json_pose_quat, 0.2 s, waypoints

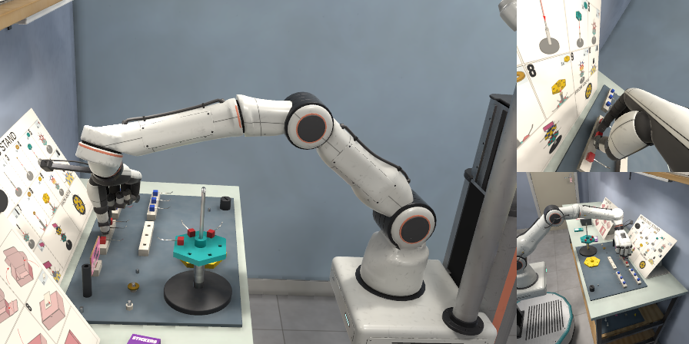R 756 -66 55, 0 -4 -100, 0 -100 4, 0, tips 21 52 176, 23 81 178, 9 62 98, -14 57 87, -30 57 78. Base. Camera 543 1111 721, -11 -91 -40, -99 8 9
{"arm": {"position": [0.756, -0.066, 0.055], "rotation": [0.018, 1.000, 0.002, 0.000], "gripper": 0.000, "thumb": [0.021, 0.052, 0.176], "index": [0.023, 0.081, 0.178], "middle": [0.009, 0.062, 0.098], "ring": [-0.014, 0.057, 0.087], "little": [-0.030, 0.057, 0.078]}, "base": [0.000, 0.000, 0.000]}

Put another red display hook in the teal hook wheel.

{"arm": {"position": [0.751, -0.063, 0.068], "rotation": [0.019, 1.000, 0.002, 0.000], "thumb": [0.022, 0.061, 0.173], "index": [0.024, 0.072, 0.175], "middle": [0.009, 0.062, 0.094], "ring": [-0.014, 0.058, 0.083], "little": [-0.030, 0.058, 0.075]}}
